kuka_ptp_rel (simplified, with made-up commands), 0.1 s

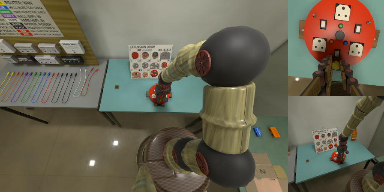R joints -5 -4 41 116 0 26 2, 404 36 59, 0 0 -100, 7 -100 0, 17. Torso joints 72. Base. Camera 38 187 856, 45 -4 -89, -8 -100 0

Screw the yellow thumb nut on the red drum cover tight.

PTP_REL {A1 0.09, A2 0.05, A3 0.08, A4 -0.07, A5 0.08, A6 -0.07, A7 12.22}
GRIP(8.4)
